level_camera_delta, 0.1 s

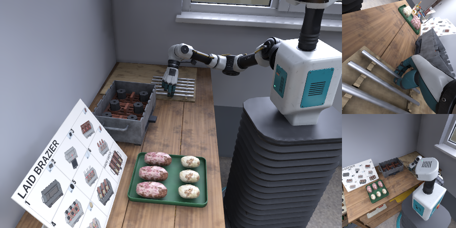R 22 732 1257, -14 99 2, -10 0 -99, 7, tips 15 36 125, 24 57 126, 6 58 125, -10 40 64, -21 39 57. Base. Camera 1561, 2 57 82, 100 -3 0

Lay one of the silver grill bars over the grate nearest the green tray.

R500496499500500500493t501515495i498492497m500495497r500500497l501501498 B500500500
